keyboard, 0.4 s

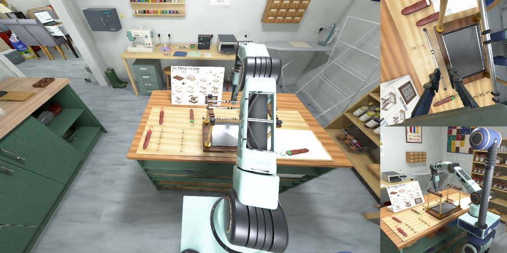R 273 502 642, 5 99 -13, -8 -13 -99, 24. Base. Camera 718, 0 76 65, 100 0 0

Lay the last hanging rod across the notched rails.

> d4 f100 w17 i4 q1 j2
